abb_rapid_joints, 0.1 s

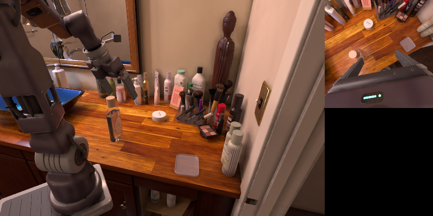R joints -55 -10 11 128 -20 48 -131, 320 207 287, 37 13 -92, 47 -88 7, 110. Camera 155 -381 553, 44 76 -49, 87 -50 0
MoveAbsJ [-54.7,-9.9,11.5,127.7,-20.4,47.5,-130.7], vmax, fine, tool0;
g_MoveTo 110.0;

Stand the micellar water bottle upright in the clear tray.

MoveAbsJ [-56.3,-6.0,16.5,130.3,-25.9,37.6,-123.7], vmax, fine, tool0;
